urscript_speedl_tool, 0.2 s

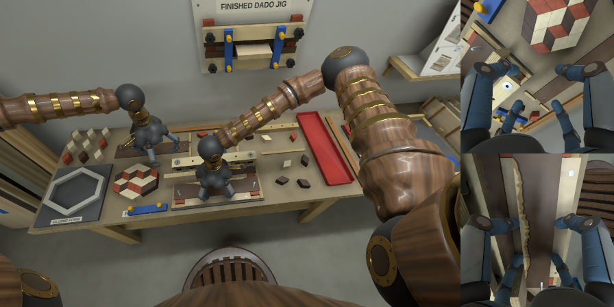R -59 763 338, 0 100 0, -62 0 -78, 102, tips 0 -61 179, 60 0 179, 0 60 179, -61 0 179. L -300 672 461, 1 100 0, -99 1 -15, 102, tips 0 61 179, 61 0 179, 0 -61 179, -61 0 179. Base. Camera 783, 0 83 55, 100 0 0

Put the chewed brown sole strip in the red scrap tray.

speedl(in_tool([0.000, 0.000, 0.000, 0.00, 0.00, 0.00]), a=5) # right
rq_move(122) # right
set_thumb([0.000, 0.000, 0.000]) # right
set_index([0.000, 0.000, 0.000]) # right
set_middle([0.000, 0.000, 0.000]) # right
set_ring([0.000, 0.000, 0.000]) # right
speedl(in_tool([-0.080, 0.060, 0.015, 0.00, 0.00, 1.50]), a=5) # left
rq_move(121) # left
set_thumb([0.000, 0.000, 0.000]) # left
set_index([0.000, 0.000, 0.000]) # left
set_middle([0.000, 0.000, 0.000]) # left
set_ring([0.000, 0.000, 0.000]) # left
set_base([0.000, 0.000, 0.00])
